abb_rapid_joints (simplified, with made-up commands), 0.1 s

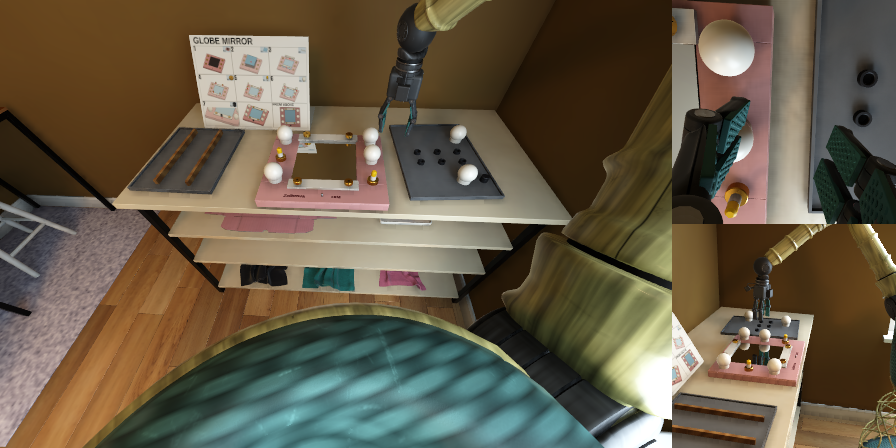R joints 156 26 0 105 -30 -51 43, 695 -412 136, 1 0 -100, -57 -82 -1, 65. Torso joints 460. Base. Head -19 52. Camera 121 -25 521, 58 -20 -79, -33 -95 0
MoveAbsJ [155.7,26.2,-0.2,105.2,-30.4,-51.4,42.9], v10, fine, tool0;
g_MoveTo 65.5;
Set_torso [459.6];
Set_base [0.0,0.0,0.0];
Set_head [-19.1,52.3];

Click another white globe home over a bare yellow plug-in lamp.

MoveAbsJ [155.6,29.8,-2.2,101.9,-32.5,-53.6,39.7], v400, fine, tool0;
Set_head [-19.0,52.3];
